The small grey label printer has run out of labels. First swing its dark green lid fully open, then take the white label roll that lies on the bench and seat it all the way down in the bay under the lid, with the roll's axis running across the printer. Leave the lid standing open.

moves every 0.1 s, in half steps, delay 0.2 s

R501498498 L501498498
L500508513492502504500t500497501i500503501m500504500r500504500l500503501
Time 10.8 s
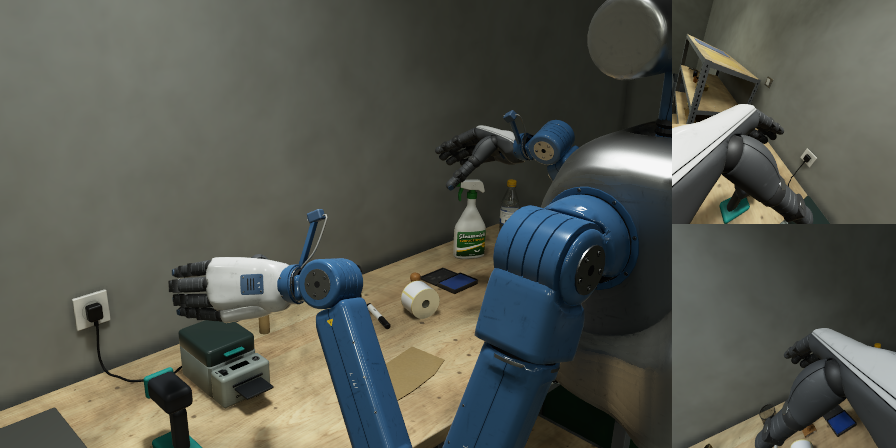C521 R569623677420559513498476597136t521485675i530648677m506649678r482650673l460647646e685685616 L447636549464540585593513533136t521515675i530352677m506351678r482350673l460353646e536703445

L500524538480502509500t500493501i500507501m500507500r500507500l500505503
L499540561470504514500t500490501i500510501m500510500r500510500l500507504
R501498498 L501554575461506517500t500489500i500510500m500511500r500511500l500506503e460488521
L504562583452506521500t500490500i500510500m500511500r500511500l501506503e451484525
L507566586450506524500t500490500i500510500m500511500r500511500l501506503e451484535
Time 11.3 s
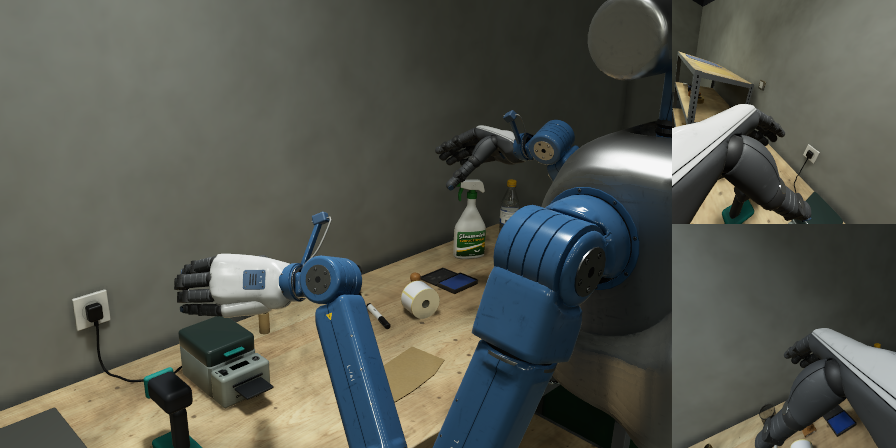C521 R569624677420559513498476597136t521485675i530648677m506649678r482650673l460647646e685685616 L446644558463551578593525528125t522507677i530361678m506359678r482359673l460359649e532702447

L510568586450508524500t500490500i500510500m500511500r500511500l500505502e454486540
L512570584448508522500t500489500i500511500m500511500r500511500l500507503e459486547
L511570581448508522500t500488500i500511500m500511500r500511500l500507503e464484551
L513574580450508521500t500495500i500501500m500501500r500505500l500509502e469484554
L509576572452508518500t500485500i500506500m500504500r500504500l500510501e473488553
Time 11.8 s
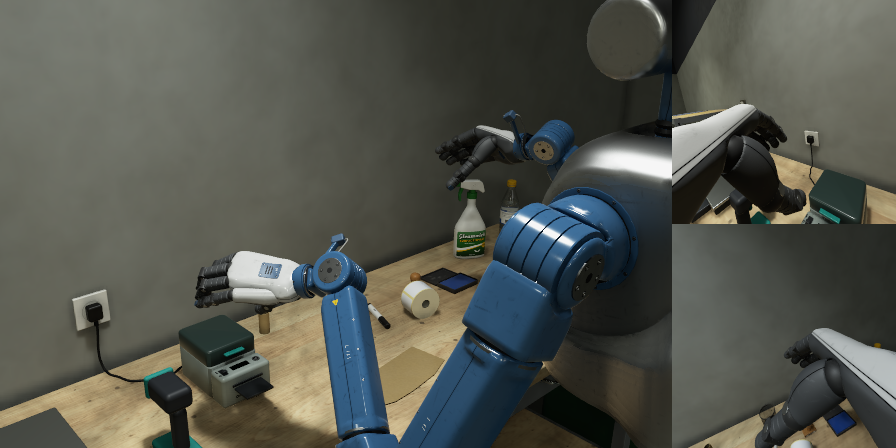C521 R569623677420559513498476597136t521485675i530648677m506649678r482650673l460647646e685685616 L447666582451574546584555502088t522489677i530379678m506379678r482378673l461370654e519698459

L504578562456506516500t500501500i500501500l500503500e479490548
L496576543467506512500t500501500i500500499m500501500l500502500e488492531
L488570524479506506500t500504500i500501500m500502500l500501500e493494512
L488550506489504501500
L493520497
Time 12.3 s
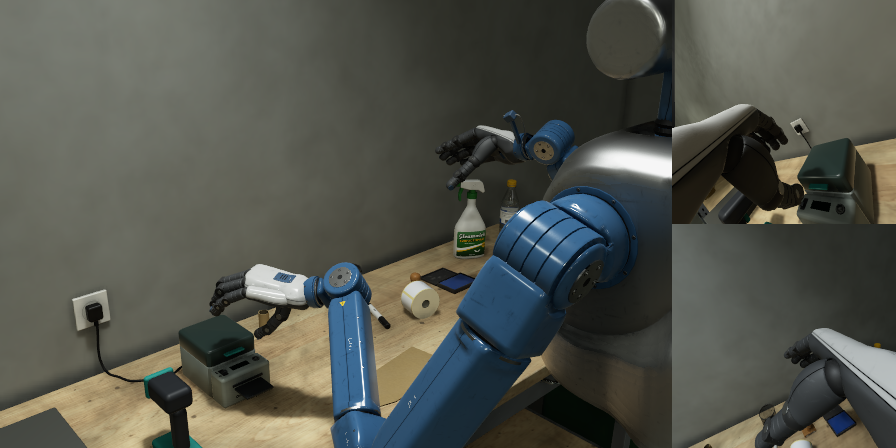C521 R569624677420559513498476597136t521485675i530648677m506649678r482650673l460647646e685685616 L446687596441578520575562476082t521485677i530381678m506381678r482382673l461379655e515696469

L500502497
hold
hold
hold
hold
L499496494
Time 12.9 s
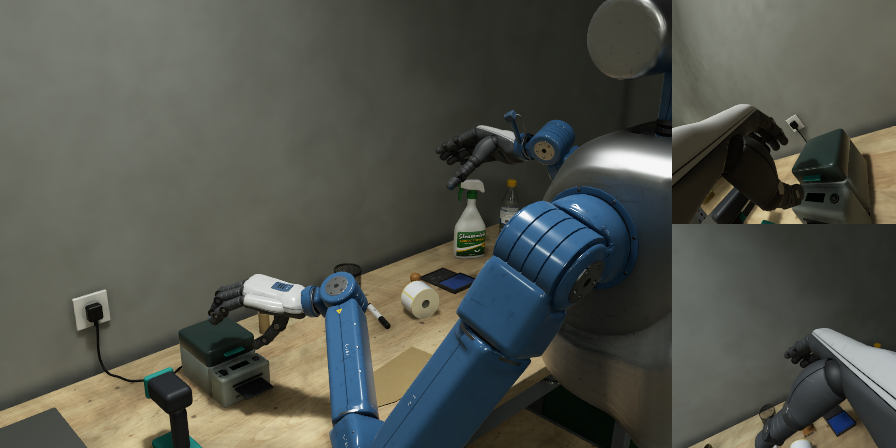C521 R569624677420559513498476597136t521485675i530648677m506649678r482650673l460647646e685685616 L446690596442579519575561475079t522484677i530384678m506383678r482382673l461380655e515696468

hold
hold
hold
L498506499504500511500
L497514500508500522500
L497522500509502528500
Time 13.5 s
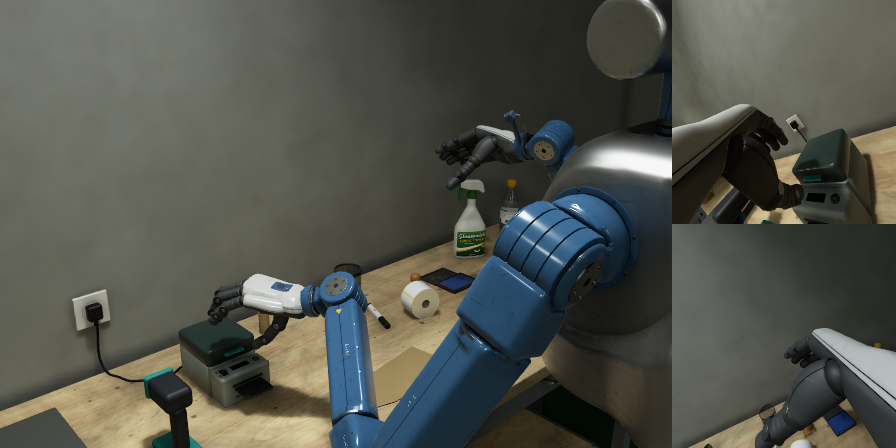C521 R569623677420559513498476597136t521485675i530648677m506649678r482650673l460647646e685685616 L445689596442579520575561475079t522484677i530384678m506383678r482382673l461380655e515696468

L496522499510502529500
L496524499512502530500
L496526502512502530500e502502488
L495524503509502528500
L491520505508502525500
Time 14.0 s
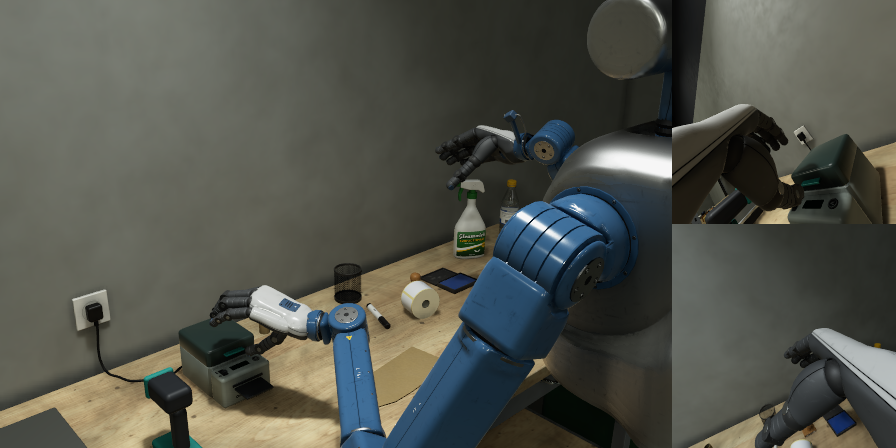C521 R569623677420559513498476597136t521485675i530648677m506649678r482650673l460647646e685685616 L443694597425562526558579480079t522484677i530384678m506383678r482382673l461379655e518697462

L487520507506502521500
L481518508506500518500
L481510508506500512500
L483506505504500508500
L489502501504500508500
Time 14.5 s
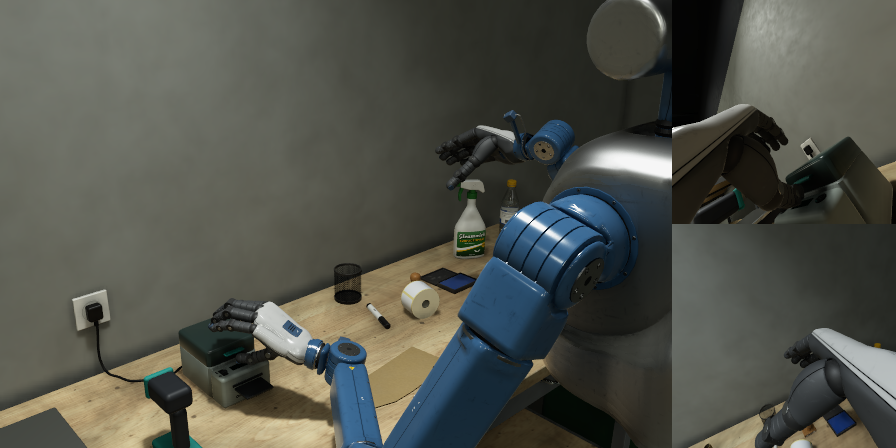C521 R569623677420559513498476597136t521485675i530648677m506649678r482650673l460647646e685685616 L439699599414540530538592486079t522484677i530384678m506383678r482382673l461379655e517697464

L494500501505500509500
L503498500506500515500
L507500498506500518500
L508498496508500522500
L508496494508500522500t502498500
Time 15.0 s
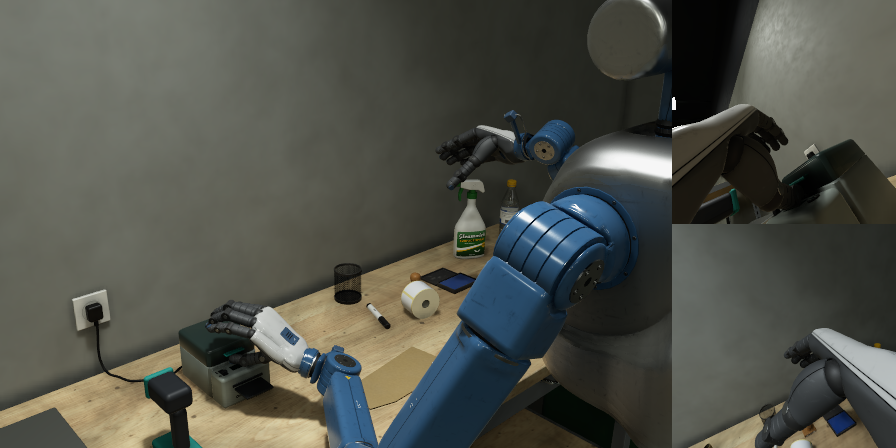C521 R569623677420559513498476597136t521485675i530648677m506649678r482650673l460647646e685685616 L437699600410531532530595490080t521485677i530384678m506383678r482382673l461379655e516697465

L505492497506500515500
L501484498t502495499
L498472499
L497460500500500500500t502490500
L497448503500500497500t502485500
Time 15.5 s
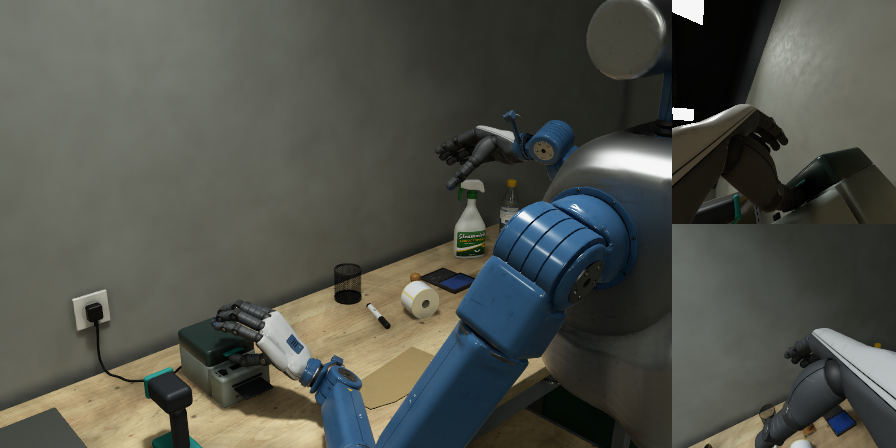C521 R569624677420559513498476597136t521485675i530648677m506649678r482650673l460647646e685685616 L439697600407518533517598494087t520492676i530384678m506383678r482382673l461379655e515696466

L495442506498500496500t500481500
L490436510499500494500t500477500
L485432516499500494500t500475499
L480440522498500493500t501486499
L472448529496500492500t501501500e479486535
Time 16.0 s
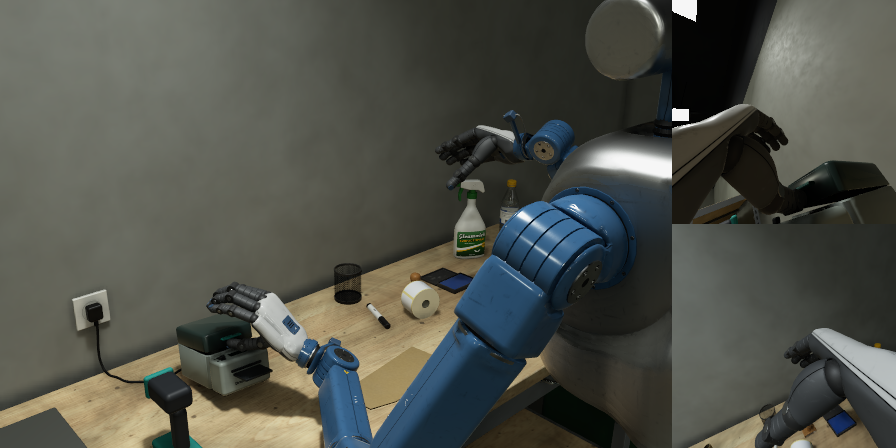C521 R569623677420559513498476597136t521485675i530648677m506649678r482650673l460647646e685685616 L437685602408521533520598493079t521484676i530384678m506383678r482382673l461379655e513695466

L465448533496500492500t500506501e477482541
L464448538498502493500t500509501e479482545
L464454538499502492500t500508501e481482552
L463458539499500492500t500507501e481480555
L459464544498500493500t500505500
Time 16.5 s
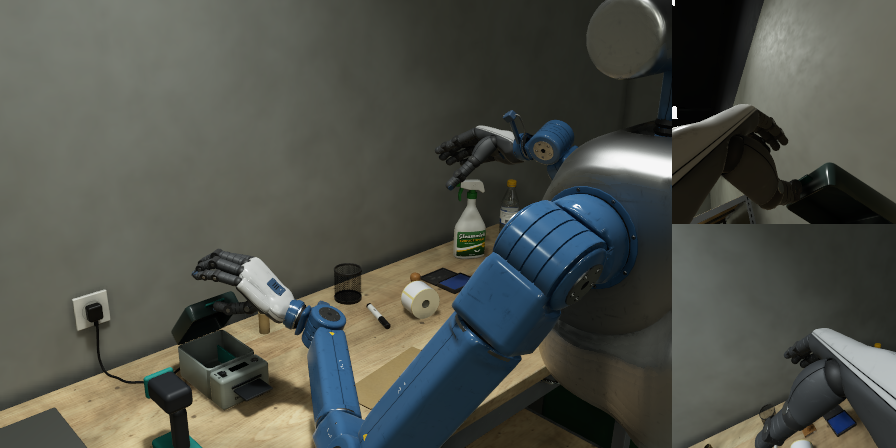C521 R569624677420559513498476597136t521485675i530648677m506649678r482650673l460647646e685685616 L429671610410529532527596490073t521478676i530384678m506383678r482382673l461379655e508691475

L457472547496500492500
L454480547498502490500
L454486547499502492500
L457492547498500493500t501499500
L458498546498500493500e485466560
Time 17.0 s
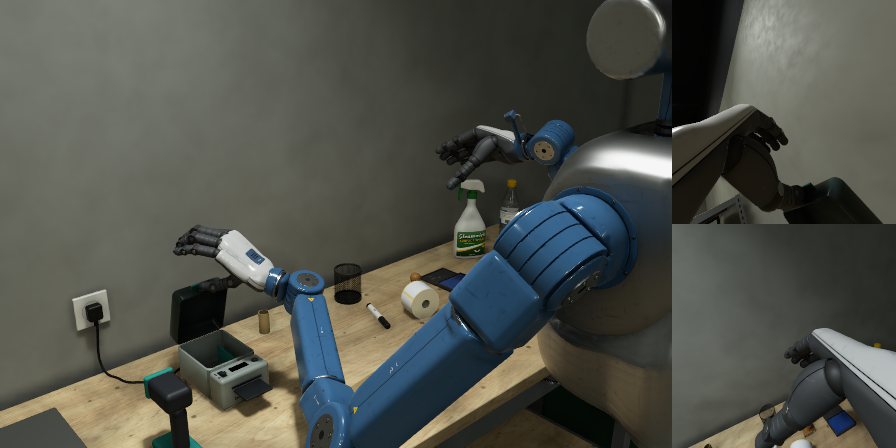C521 R569624677420559513498476597136t521485675i530648677m506649678r482650673l460647646e685685616 L417662623412537531535593487081t521486677i530384678m506383678r482382673l461379655e504686490

L463502539498502493500t501498500
L468506530
L478508524500500497500t500498500
L485508519500500497500
L489508514
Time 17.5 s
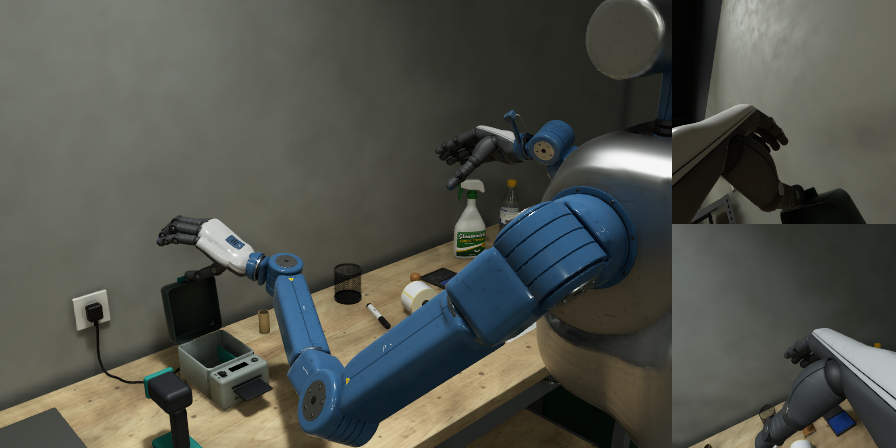C521 R569624677420559513498476597136t521485675i530648677m506649678r482650673l460647646e685685616 L406662635415543530540590485080t522485677i530384678m506383678r482382673l461379655e501678503

L488506508
hold
hold
Lt503498500
hold
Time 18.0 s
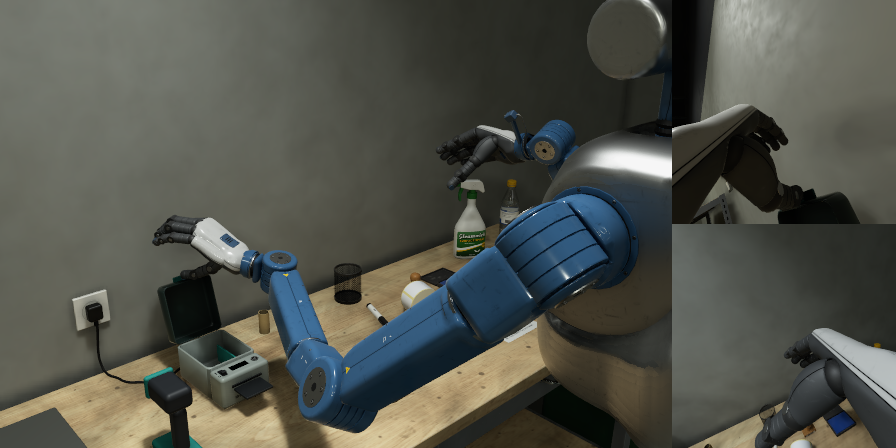C521 R570623677420558513498476597136t521485675i530648677m506649678r482650673l460647646e685685616 L403663639415544530542590485080t519485676i530384678m506383678r482382673l461379655e501676507

R498502499501500498500t500501501i500499501m500498500r500498500l500499501 L499500494
R491520508503500487500t500505501i500495501m500495500r500495500l500496502 L512484476502502501500t504498501
R482544519503498474500t500508501i500492501m500492500r500492500l500494503 L521470452502506501500
R476564527503496461500t500510501i500491500m500490500r500490500l500493504 L509464419502508501500t501499500e479518418
R474580528504494454500t500511500i500496498m500489500r500489500 L488470395502508501500t499500500e468512394
R472592529505492450500t500510500m500489500r500489500 L462480379502510501500e461502380
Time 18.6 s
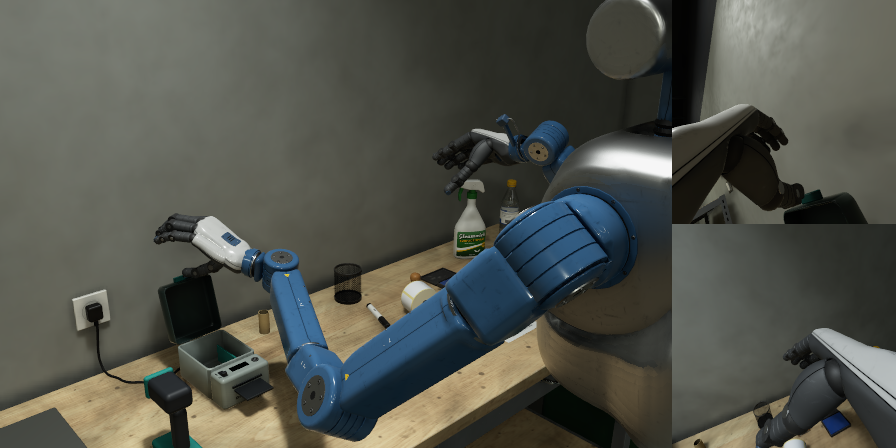C521 R568629679426566513495475597131t521489676i530639680m506644678r482645673l460643648e685683619 L406661635416544532541590484078t523483677i530384678m506383678r482382673l461379655e500678502

R470604530505492450500t500510500i500496499m500489500r500489500l501496502 L447490375500510500500t499501500e462492376
R472612531501490454500t500510500i500493500m500489500r500490500l501493503 L440492374500510500500e463482377
R476614532494488459500t500511500i500490500m500489500r500489500l501492503 L440492377500510500500e468476378
R479614535491486467500t500511500i500490500m500490500r500495500l500491503 L442492378502510501500e471470381
R481612533487484474500t500504500i500489500m500495500r500495500l500491502 L442490378502508501500e475464385
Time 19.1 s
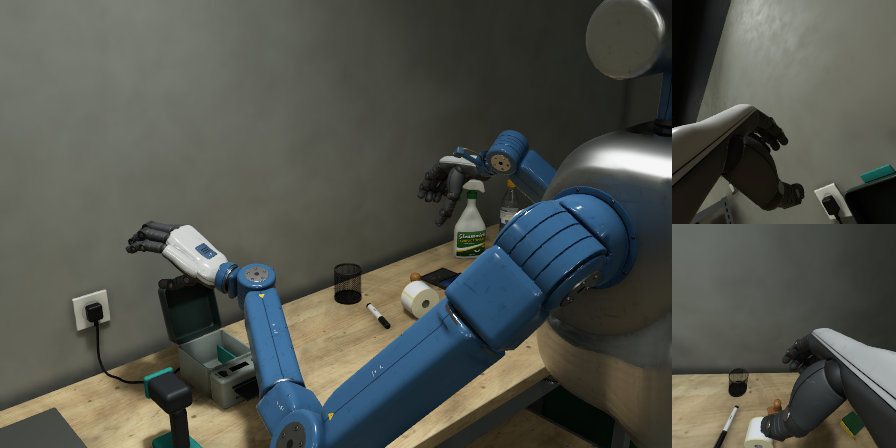C521 R562657688460591511477479595102t522506677i530631678m506627678r482627673l461635652e683674629 L397656606419544539540590481079t522484677i530384678m506383678r482382673l461379655e491678469

R484606529488484480500t500503500i500495500m500497500r500496500l500492501 L442490378500508500500e481460390
R487594523489486486500t500502500i500495500l500494500 L443490379500510500500e486456396
R493582512492488491500t500505500i500499500m500498500 L447492385500510500500e493458407
R498570506495492496500t499500500m500499500 L449492392500508500500e499462422
R502542501t499500500i500499500 L458492406500506500500e502472440
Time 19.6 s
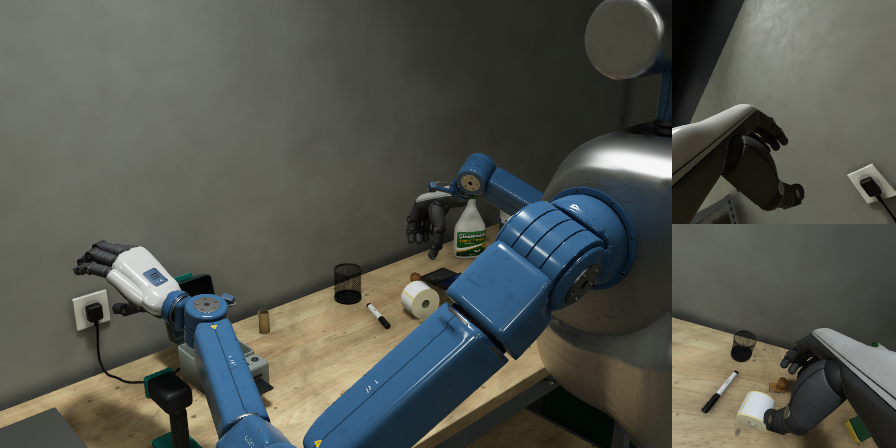C521 R557687696483598496460497592082t522515676i530619678m506618678r482618673l461621655e678671632 L381654574423544547537590477079t522484677i530384678m506383678r482382673l461379655e485668436

Rt500499500 L468492428500504500500e504482460
R503498500500500503500 L483496461e503494484
R503498500 L496496486
hold
hold
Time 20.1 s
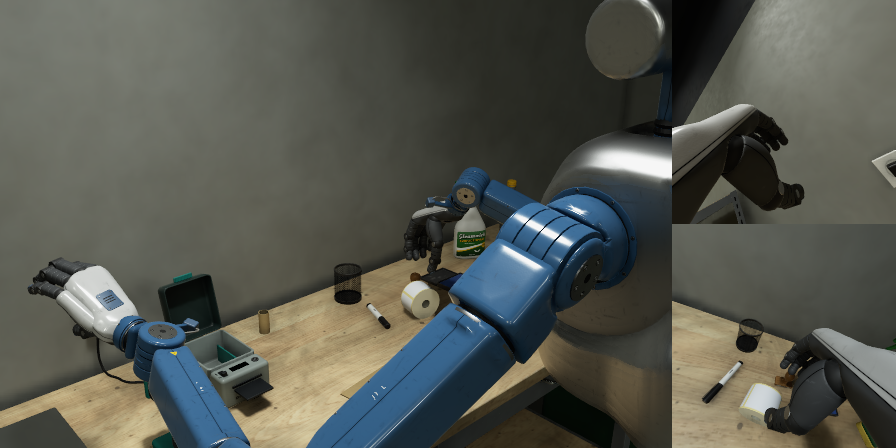C521 R557696696485599492457500590079t521517677i530617678m506617678r482618673l461620655e678673630 L371653553426544552536590475079t522484677i530384678m506383678r482382673l461379655e486660419

L504496501
hold
R504494498 L506496499
R505494497 L507494501
hold
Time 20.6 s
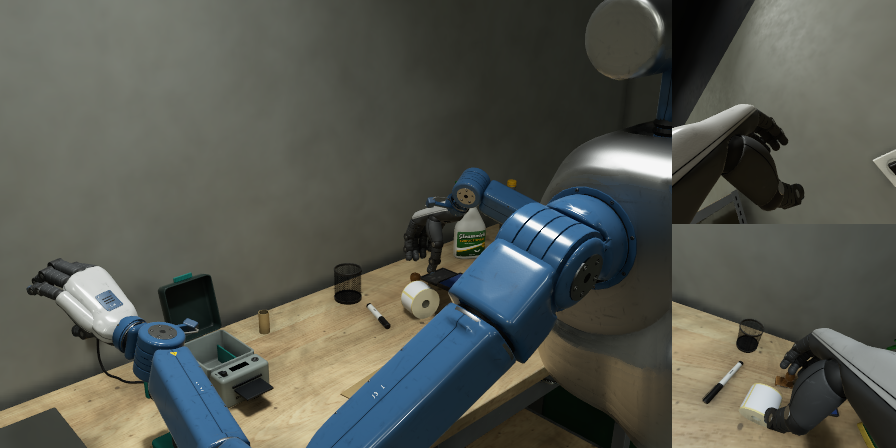C521 R557696696484598492457500590079t521517677i530617678m506617678r482618673l461620655e678673630 L370653553426544551536590475079t522484677i530384678m506383678r482382673l461379655e486660419

hold
hold
hold
R501520496r500498500l500499500
R498544490500502500500t500505500i500497500m500499500r500496500l500497500
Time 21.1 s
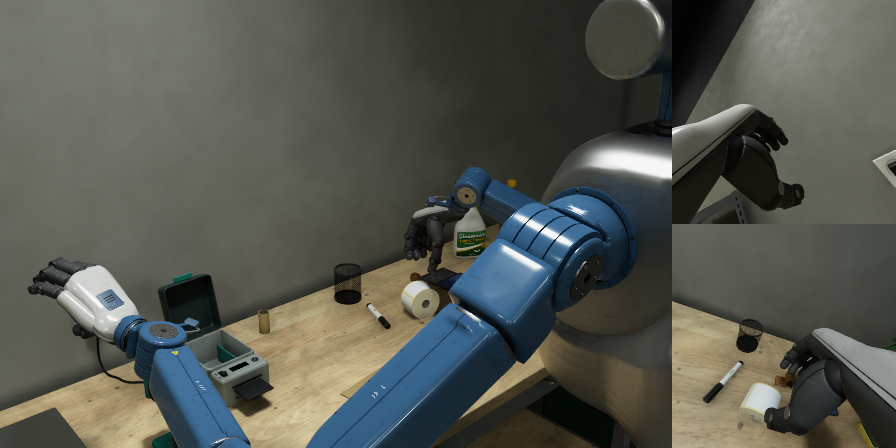C521 R557696696484598492457500590079t521517677i530617678m506617678r482618673l461620655e679673630 L371653553426544551536590475079t522484677i530384678m506383678r482382673l461379655e486660419

R499562489500504500500t500501500i500499500r500499500l500498500
R499562492t500504500i500496500m500495500r500497500l500497500
R501554496t500505500m500498500
R504544498t500501500i500499500r500499500l500498500
R503532500t500502500i500497500m500497500r500497500l500498500 L506496499
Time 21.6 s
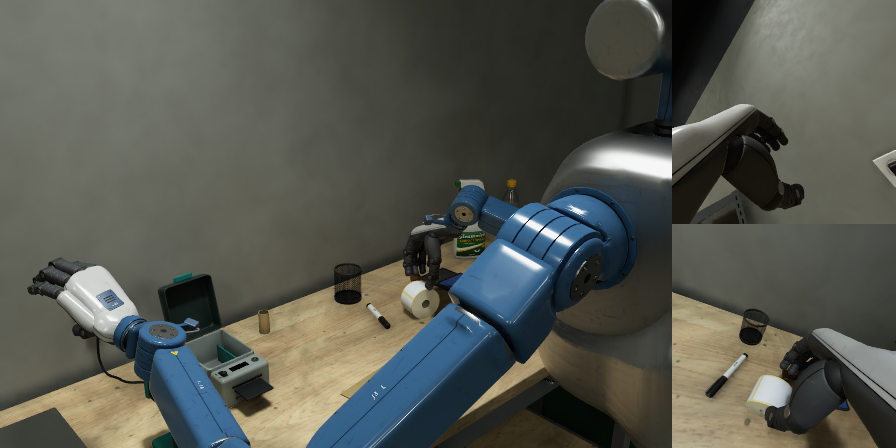C521 R556709694484598492458500591073t521520677i529614678m506614678r482615673l461617655e679677626 L371653553426544551536590475079t522484677i530384678m506383678r482382673l461379655e486660419

R503524500t500504500m500498500
R504514498t501511499i500493500m500496500
Rt500499500i501500500m500499500
Rt500497500i501500500
Rt499497500i500498500m500498500r500498500l500497500
